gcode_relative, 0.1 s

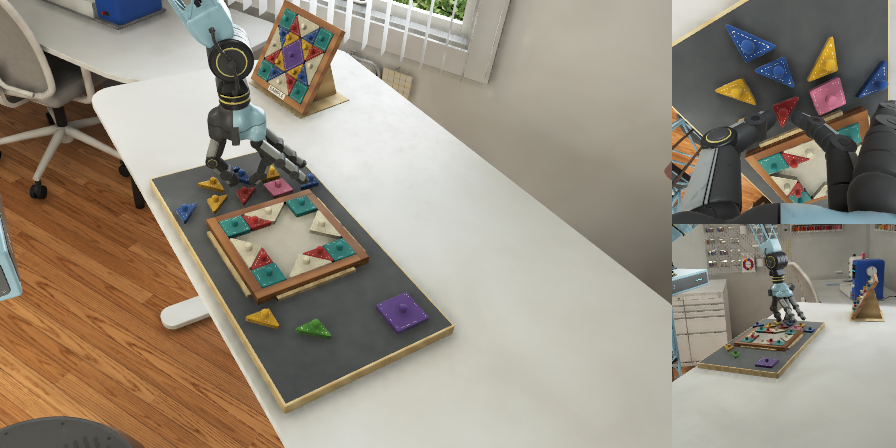R 608 192 72, 6 -2 -100, 90 -43 7, 20, tips 0 -23 176, 30 122 160, 0 20 179, -30 124 157. Base. Camera 229 -751 822, 42 63 -65, 87 -49 8

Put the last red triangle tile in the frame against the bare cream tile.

G91 G1 X0.0 Y0.0 Z0.0 A0.0 B0.0 C0.0 S19.8
